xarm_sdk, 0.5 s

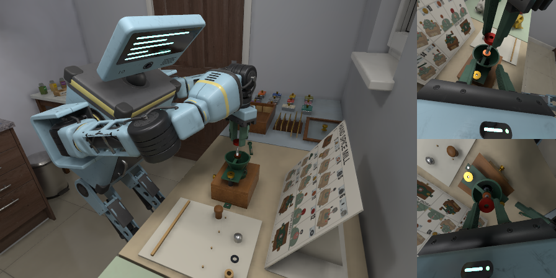R 509 3 208, 0 0 -100, -82 57 0, 33. L 489 77 188, 23 -83 -50, -96 -26 0, 44. Base. Camera 704 -645 577, -37 80 -48, 91 41 -3
right.set_servo_cartesian([509.0, 3.1, 207.8, 179.8, -0.3, -125.0])
right.set_gripper_position(253)
left.set_servo_cartesian([489.2, 77.1, 187.5, -179.8, -59.7, -74.8])
left.set_gripper_position(343)
base.move(0.0, 0.0, 0.0)

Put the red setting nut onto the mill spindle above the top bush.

right.set_servo_cartesian([508.1, 3.6, 198.1, 180.0, 0.2, -124.4])
right.set_gripper_position(174)
left.set_servo_cartesian([489.3, 76.9, 187.4, -179.8, -59.7, -74.8])
